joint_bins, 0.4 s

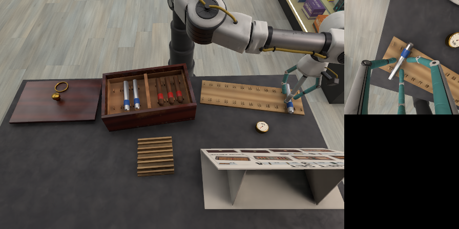R joints 71 4 -76 54 -113 89 -1, 606 86 894, 0 0 -100, -66 -75 0, 35, tips 0 -24 200, 21 12 199, -21 12 199. Torso joints 437. Base. Camera 775 -543 1541, -45 27 -85, 54 84 -2

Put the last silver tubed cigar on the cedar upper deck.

127 127 127 126 127 126 127 51 128 128 128 128 128 128 128 128 128 128 128 128 128
